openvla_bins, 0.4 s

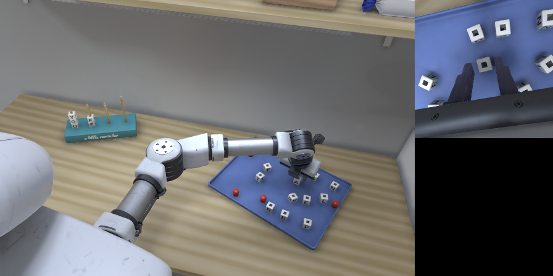R 300 118 1080, 22 45 87, 81 41 -42, 32. Base. Camera 867, 2 -73 -68

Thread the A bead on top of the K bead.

128 139 138 128 124 124 75 128 128 128
